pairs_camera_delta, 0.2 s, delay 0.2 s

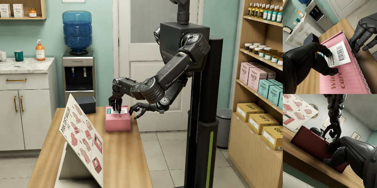R -47 127 1887, -69 73 -1, -69 -66 -30, 23, tips 12 21 105, 19 57 106, 5 56 105, -9 34 55, -18 33 50. L -136 93 1841, 1 97 24, 41 22 -89, 47, tips 13 -11 105, 20 -68 105, 5 -72 106, -8 -34 55, -18 -33 50. Base. Camera 768, 1 -95 -32

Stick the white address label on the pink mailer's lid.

R: position x=-2 y=+0 z=+1 rotation rx=+0.1 ry=+0.1 rz=-0.3 grip=+1 thumb thumb_x=+0 thumb_y=+0 thumb_z=+0 middle middle_x=+0 middle_y=+2 middle_z=+1 ring ring_x=+0 ring_y=+0 ring_z=-1 little little_x=+0 little_y=+0 little_z=-1 | L: position x=+46 y=-4 z=+7 rotation rx=-0.6 ry=+0.5 rz=-0.8 grip=-1 thumb thumb_x=+0 thumb_y=+0 thumb_z=+0 index index_x=+0 index_y=+0 index_z=+0 middle middle_x=+2 middle_y=+1 middle_z=+0 ring ring_x=-1 ring_y=+0 ring_z=+0 little little_x=+0 little_y=+1 little_z=+0 | base forward=+0 left=+0 turn_left=+0.0
